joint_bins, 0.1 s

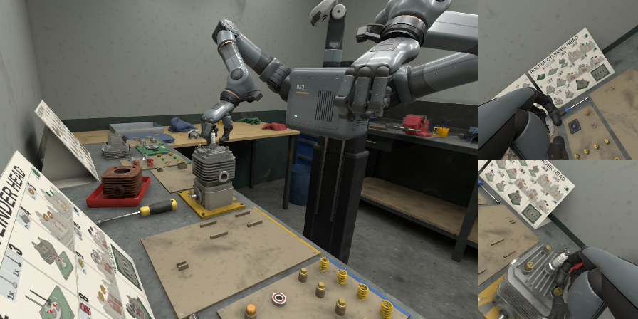R joints 127 64 -127 136 59 -52 107, 512 -76 178, 0 -1 -100, 100 1 0, 7, tips 17 30 107, 25 62 109, 6 44 74, -13 41 66. L joints 61 111 -46 121 93 -62 36, 539 376 317, 0 0 -100, -100 0 0, 6, tips 17 -30 108, 25 -62 109, 6 -44 75, -13 -40 66. Torso joints 672. Base. Camera 977 583 379, -62 -73 -29, -77 64 4

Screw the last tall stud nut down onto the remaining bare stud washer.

128 127 128 128 128 128 128 4 128 132 129 128 125 128 128 128 128 128 128 128 128 128 128 128 128 129 127 16 128 128 128 128 128 128 128 128 128 128 128 128 128 128 128 128
